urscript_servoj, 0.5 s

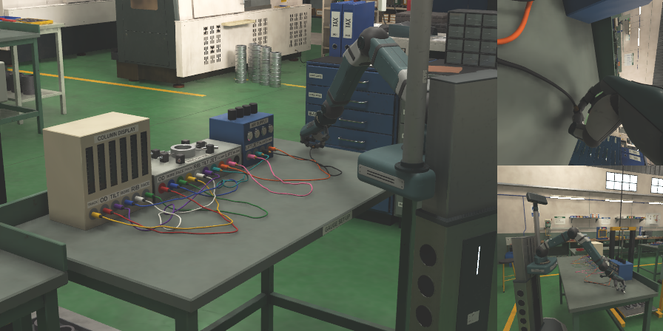R joints 10 55 87 -11 -49, 746 -136 12, 25 -50 -83, 89 45 0, 2, tips 18 33 107, 19 56 109, 7 44 66. Torso joints 665. Base. Camera -1463 1603 767, 80 -52 -28, -55 -84 0
servoj([0.1741, 0.9597, 1.5250, -0.1914, -0.8477])
rq_move(251)
set_thumb([0.018, 0.033, 0.107])
set_index([0.019, 0.056, 0.109])
set_middle([0.007, 0.044, 0.066])
set_torso([0.665])
set_base([0.000, 0.000, 0.0000])

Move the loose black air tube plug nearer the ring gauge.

servoj([0.1224, 0.6762, 1.7525, 0.0232, -1.1226])
rq_move(255)
set_thumb([0.018, 0.046, 0.099])
set_index([0.022, 0.038, 0.096])
set_middle([0.007, 0.045, 0.062])
set_base([0.000, 0.000, -0.0001])
